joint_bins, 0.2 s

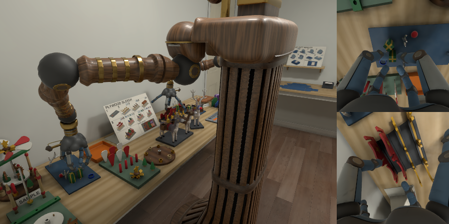R joints 64 83 -108 98 76 -67 -77, 693 -413 116, 13 1 -99, -43 90 -5, 86, tips 0 -53 179, 146 0 157, 0 52 179, -146 0 157. L joints 73 98 -126 105 89 -53 -112, 556 526 88, 0 0 -100, 79 61 0, 39, tips 0 30 179, 29 0 179, 0 -29 179, -29 0 179. Torso joints 385. Base. Camera -368 931 711, 58 -74 -35, -79 -61 -2

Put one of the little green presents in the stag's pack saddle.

128 128 128 128 128 128 128 113 128 128 128 128 128 128 128 128 128 128 128 128 127 123 126 125 124 129 129 53 128 128 128 128 128 128 128 128 128 128 128 128 128 128 128 128
